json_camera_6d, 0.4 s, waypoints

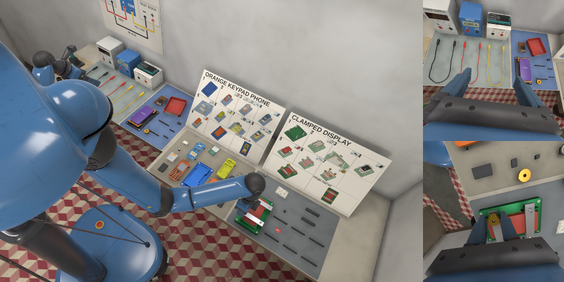R 127 276 1082, -8 59 80, 58 -63 52, 32. L -552 -285 1221, 35 7 94, 78 54 -33, 94. Base. Camera 1879, 8 -60 -80
{"right": {"position": [0.127, 0.276, 1.082], "rotation": [-0.810, -0.505, 0.297, 0.581, -0.627, 0.520], "gripper": 0.032}, "left": {"position": [-0.552, -0.285, 1.221], "rotation": [0.529, -0.839, -0.129, 0.775, 0.540, -0.329], "gripper": 0.094}, "base": [0.000, 0.000, 0.000]}

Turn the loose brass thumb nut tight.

{"right": {"position": [0.128, 0.276, 1.082], "rotation": [-0.949, 0.200, -0.243, -0.305, -0.775, 0.554], "gripper": 0.032}, "left": {"position": [-0.552, -0.285, 1.221], "rotation": [0.529, -0.839, -0.129, 0.775, 0.540, -0.329], "gripper": 0.094}, "base": [0.000, 0.000, 0.000]}
